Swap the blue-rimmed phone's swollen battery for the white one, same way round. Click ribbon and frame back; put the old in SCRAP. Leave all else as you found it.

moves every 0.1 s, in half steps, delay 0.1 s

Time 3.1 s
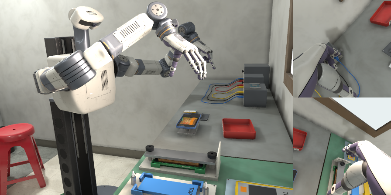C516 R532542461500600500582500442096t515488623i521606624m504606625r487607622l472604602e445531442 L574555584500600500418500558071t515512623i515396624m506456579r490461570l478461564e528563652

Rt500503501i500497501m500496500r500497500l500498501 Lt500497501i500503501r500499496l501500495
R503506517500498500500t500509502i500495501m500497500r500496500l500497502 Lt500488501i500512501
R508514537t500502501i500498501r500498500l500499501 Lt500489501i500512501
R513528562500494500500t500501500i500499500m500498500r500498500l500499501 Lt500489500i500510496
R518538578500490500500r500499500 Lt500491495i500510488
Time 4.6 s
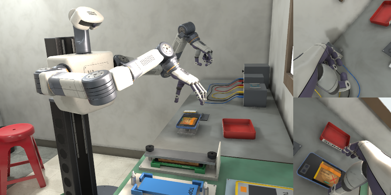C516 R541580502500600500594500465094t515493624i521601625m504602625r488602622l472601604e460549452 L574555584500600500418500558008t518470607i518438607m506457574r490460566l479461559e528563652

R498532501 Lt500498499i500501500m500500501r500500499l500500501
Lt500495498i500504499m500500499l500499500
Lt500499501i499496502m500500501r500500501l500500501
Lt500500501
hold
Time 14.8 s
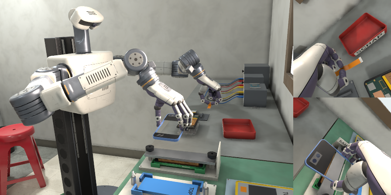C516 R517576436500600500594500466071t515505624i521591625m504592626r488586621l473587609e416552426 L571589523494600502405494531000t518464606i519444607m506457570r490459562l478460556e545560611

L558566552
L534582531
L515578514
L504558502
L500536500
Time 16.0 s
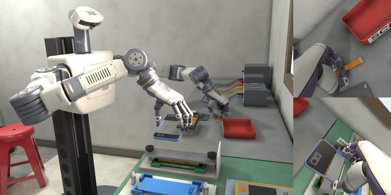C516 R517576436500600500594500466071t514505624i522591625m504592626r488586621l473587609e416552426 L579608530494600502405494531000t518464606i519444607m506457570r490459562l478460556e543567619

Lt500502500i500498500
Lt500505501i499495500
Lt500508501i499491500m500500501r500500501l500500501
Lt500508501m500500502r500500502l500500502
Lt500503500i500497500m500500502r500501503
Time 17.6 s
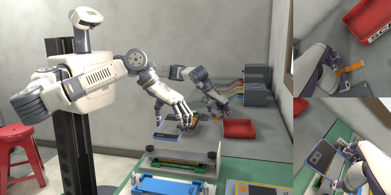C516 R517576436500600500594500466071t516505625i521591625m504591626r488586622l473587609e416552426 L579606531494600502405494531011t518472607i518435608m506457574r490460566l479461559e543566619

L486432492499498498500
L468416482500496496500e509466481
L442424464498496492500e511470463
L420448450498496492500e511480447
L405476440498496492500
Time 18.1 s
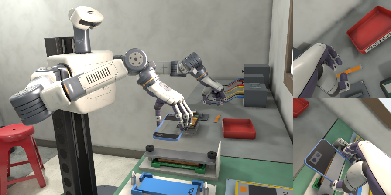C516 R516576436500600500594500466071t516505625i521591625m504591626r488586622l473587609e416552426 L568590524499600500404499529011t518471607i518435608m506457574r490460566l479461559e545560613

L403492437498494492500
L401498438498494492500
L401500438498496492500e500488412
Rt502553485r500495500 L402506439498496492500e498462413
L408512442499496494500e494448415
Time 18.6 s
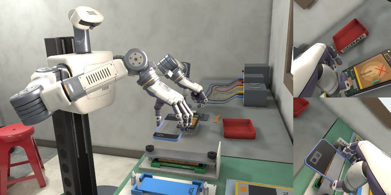C516 R517576436500600500594500466071t516505625i521591625m504591626r488586622l473587609e416552426 L543589508507600498403507524011t518471607i518435608m506457574r490460566l479461559e546558591

R500500500 L435520460e492454435
L463526476502500499500e494470462
L486520492500500500500e497490488
Le500494496
hold
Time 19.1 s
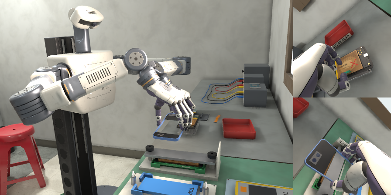C516 R517576436500600500594500466071t516505625i520591625m504591626r488586622l473587609e416552426 L534593502509600498403509523011t518471607i518435608m506457574r490460566l479461559e544551582

hold
hold
hold
L503516501t500498500i500501500
L504528500t500496499i500503499
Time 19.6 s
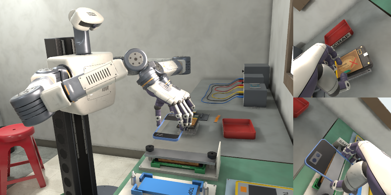C516 R517576436500600500594500466071t516505625i520591625m504591626r488586622l473587609e416553426 L534594502508600498403509523010t518471607i518435608m506457574r490460566l479461559e545552583

Rt501553486i500466497 L502530499502500499500t500497500i500503500
L500522500t500496498i500504498m500500499r500500499l500500499
L500512500t499500500i500501500m500500501r499500500l500500501
L500504500t500498499i500503499m500500499r500500499l500500499
Lt500502501i500499501m500500501r500500501l500500501
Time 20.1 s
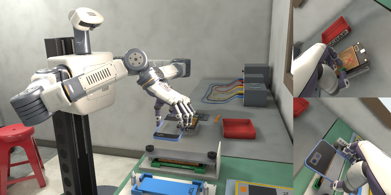C516 R517576436500600500594500466071t514505624i521591625m504591626r488586622l473587609e416553426 L534599502509600499403509523004t517467606i518439607m506457573r490460565l479461559e544554582

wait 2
Lt500496500i500504500
hold
Lt500496500i500505500
Lt500498500i500504500
Li501505500
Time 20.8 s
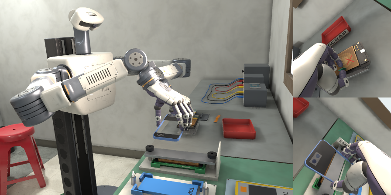C516 R517576436500600500594500466071t514505624i521591625m504591626r488586622l473587609e416553426 L534599502509600499403509523000t518464606i518442608m506457574r490460566l479461560e544554582

Lt500503500i501505500
Li501505500
Lt500499499i500501499r500500499l500500499
Rt504553485 Lt500494498i500503498m500500498r500500498l500500498
Lt501490496i501505496m500500497r500500497l501500497
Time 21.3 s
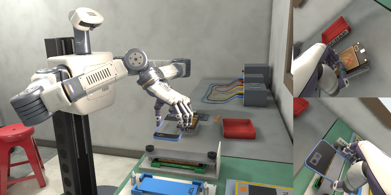C516 R517576436500600500594500466071t514505624i521591625m504591626r488586622l473587609e416553426 L534599502509600499403509523000t517465606i519448607m506457574r490460566l479461559e544554582

Lt501491496i501507496m500500497r500500497
Li501507496m500500497r500500497l501499497
Lt501493497m500500497r500500497
Lt501492497i502508496m500500497r500500497l500500498
Lt501492496m500500497r500500497l500500498
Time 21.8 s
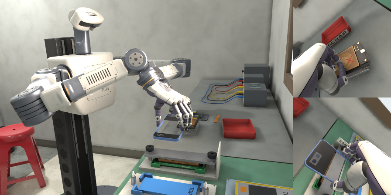C516 R517576436500600500594500466071t515505624i521591625m504591626r488586622l473587609e416553426 L534599502509600499403509523000t517461605i519449607m507457569r490460561l479460555e544554582

Li502508495m500500497l500500498
L500492500m500500497r500499497l500499498
L503478501500502500500
L520458498499512498500m500499497l500499498
L540448493499526498500r499499499
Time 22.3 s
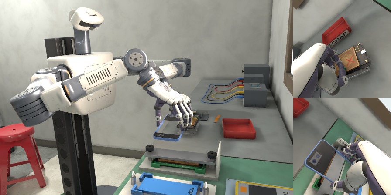C516 R517576436500600500594500466071t515505624i521591625m504591626r488586622l473587609e416553426 L535596502509600499404509525000t517461606i519449607m507457565r491459557l479459552e545552584

L570458489499546498500e511474570
L590478487497560499500
L599492486496568498500m500499499r500498499l500499500
L595498488496572498500
L590500487496572498500
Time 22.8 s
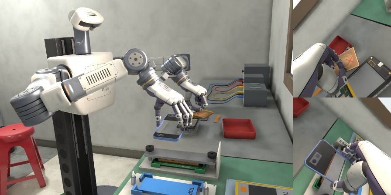C516 R517576436500600500594500466071t515505624i521591625m504591626r488586622l473587609e416553426 L554589499508599494425510565000t517461606i519449607m507455563r490458556l478458551e547550602

L588500488495570499500e500504535
Rt505553485 L585500487495568499500e501498513
L583500488494562497500
L582506486495556499500
L582516486495554499500
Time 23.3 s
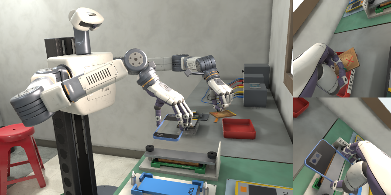C516 R517576436500600500594500466071t516505625i521591625m504591626r488586622l473587609e416553426 L576589495504599487473514595000t517461606i519449607m507455562r490457556l478458551e546553602

L575526486495550499500
L551536491497536499500
L526538496499522498500
L510524501499510498500
hold
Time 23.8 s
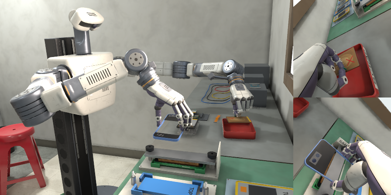C516 R517576436500600500594500466071t516505625i521591625m504591626r488586622l473587609e416553426 L589596493499599484505516599000t517461606i519449607m507455562r490457556l478458551e545560589

L501500502
L500500500
hold
L500508500
L497524499
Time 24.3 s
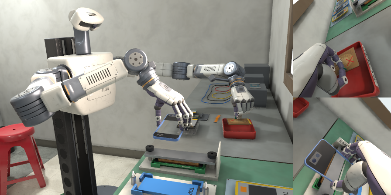C516 R517576436500600500594500466071t516505625i521591625m504591626r488586622l473587609e416553426 L589597493499599484505516598000t517461606i519449607m507455562r490457556l478458551e545560589

L497538499
L500544500
L502536499
L500528500
L500514500
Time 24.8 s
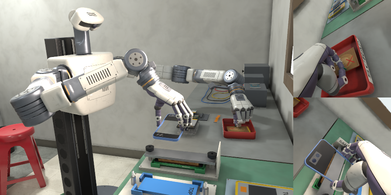C516 R517576436500600500594500466071t516505625i521591625m504591626r488586622l473587609e416553426 L589606493499599484505516599000t517461606i519449607m507455562r490457556l478458551e544565589

hold
hold
L500502500t501494497i501506496
Lt500498499i500502499
Lt500501500i500499500
Lt500503500i500497500
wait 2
Lt500499500i499497500m500501504r500501504l501502502
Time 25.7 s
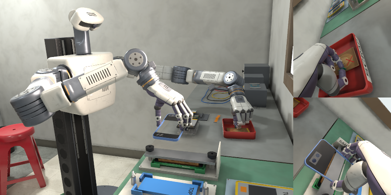C516 R517576436500600500594500466071t516505625i521591625m504591626r488586622l473587609e416553426 L589607493499599484505516599000t517464606i519446607m507455562r490457556l478458551e544565589

Rt502553485 Lm500502507l500501503
Lm500501508r500502507l501502505
Lt500500501m500502505r500500504l500501504
Lm500501503r500500503
Lm499500502r500500502l500500502
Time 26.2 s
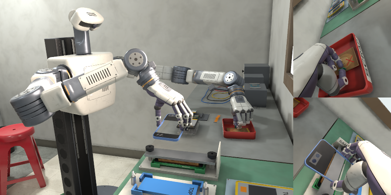C516 R517576436500600500594500466071t515505624i521591626m504591626r488586622l473587609e416553426 L589607493499599484505516598000t517463606i518443608m507458571r490458563l478460557e544565589

L500490500m499500502e503488501
L500474500m500499502l500500502
L496448505499508498500r500501501
L491426512501518497500
L483422533501534495500m500499501r500501501l501500501
L467436559501548495500
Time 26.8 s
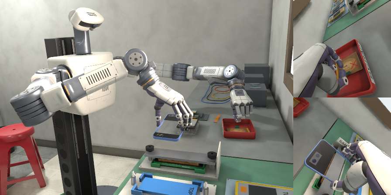C516 R517576436500600500594500466071t515505624i521591626m504591626r488586622l473587609e416553426 L588596494499599484514516598000t517463607i518443608m507457573r490460565l478460559e545559590

L458462578500556493500e507486544
L455482585499562494500e503492549
L454494583498564492500e502504543
L455500577497564495500e500508532
L457502576497564495500e500508528
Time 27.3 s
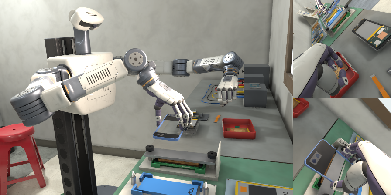C516 R517576436500600500594500466071t515505624i521591626m504591626r488586622l473587609e416553426 L577588514498599483561514578000t517463607i518443608m507456574r490460566l479461560e546558601

L458502575497564495500e499504526
L457502576496564493500e498504532
L457502576495564496500e496504533
L456506579494564497500e497506534
L455510585495564499500e493508543
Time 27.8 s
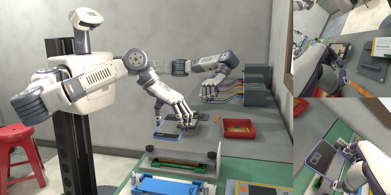C516 R517576436500600500594500466071t515505624i521591626m504591626r488586622l473587609e416553426 L566588533494598481594512533000t517463607i518443608m507456574r490460566l479461560e546559610

L456522584495560499500e492510546
L458540575495554499500e492502549
L470552552496540500500e492504537
L484550528498524501500
L495536507501510502500
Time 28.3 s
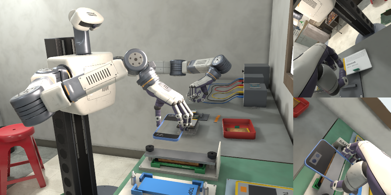C516 R517576436500600500594500466071t515505624i521591626m504591626r488586622l473587609e416553426 L556596550487597480599511489000t517463607i518443608m507456574r490460566l479461560e544561620

hold
L500504500
L500500500500500500500
hold
L500504500t500506500i499495500
L504516502498500501500
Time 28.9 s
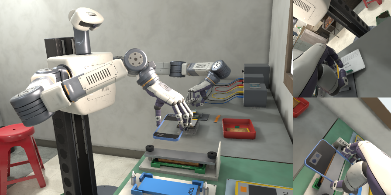C516 R517576436500600500594500466071t515505624i521591626m504591626r488586622l473587609e416553426 L556600551486597481598511486000t517463607i518443608m507456574r490460566l479461560e544562620

L505528504496502500500
L504528502
L500522500
L499512498
hold
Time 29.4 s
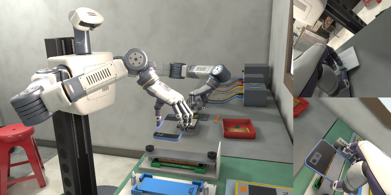C516 R517576436500600500594500466071t515505624i521591626m504591626r488586622l473587609e416553426 L557605551486597479598511485007t517469607i518438608m507456574r490460566l479461560e543564620

L500500500
hold
Lt500499500i500501500
Lt500495500i500505500
hold
Li501505500
Lt500498500i501505500
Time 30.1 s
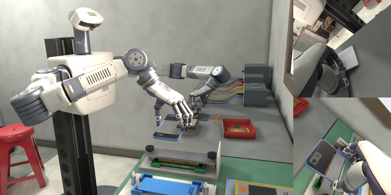C516 R517576436500600500594500466071t515505624i521591626m504591626r488586622l473587609e416553426 L557606551486597479598511485000t517464607i518443608m507456574r490460566l479461560e543564620

Li501505500
Lt500503500i500505500
Lt500499499i500503499l500500499
Lt500497500i500502500l500501500
Lt500496500
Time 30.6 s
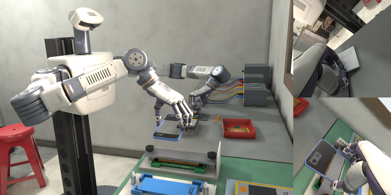C516 R517576436500600500594500466071t515505624i521591626m504591626r488586622l473587609e416553426 L557606551486597479598511485000t517463606i519448608m507456574r490460566l479461559e543564620

Lt500501500
Lt501498498i501504497m500500499r500500499l500500499
Lt501494496i502507495m500500497r500500497l501500497
Lt501491495i502508494
L500496500m500500497r500500497l501499497
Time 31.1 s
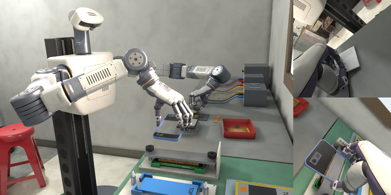C516 R517576436500600500594500466071t515505624i521591626m504591626r488586622l473587609e416553426 L557606551486597479598511485000t518462606i521450607m507456572r490460563l479461557e543564620

L500482500t501491496i500508496m500500497r500500497l501500497
L500464500500494500500i502508495m500500497r500500497l500500498
L497444495503474501500m500500497r500500497l500500498
L494434490503454501500m500500497r500499497l500500498
L488440479504440502500e490478543
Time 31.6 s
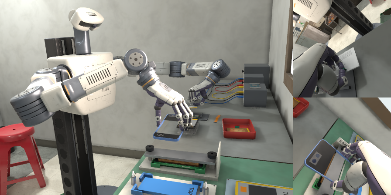C516 R517576436500600500594500466071t515505624i521591626m504591626r488586622l473587609e416553426 L556596550489597478599511502000t517462606i519450608m507456567r491460559l479461554e543561623

L483456471504434502500m500500497l500499498e489482544
L479472461505430504500m500500497r499499499e488484542
L479482457505430504500
L480492458503430505500
L481496460502430503500m500499499r500499499l500499499
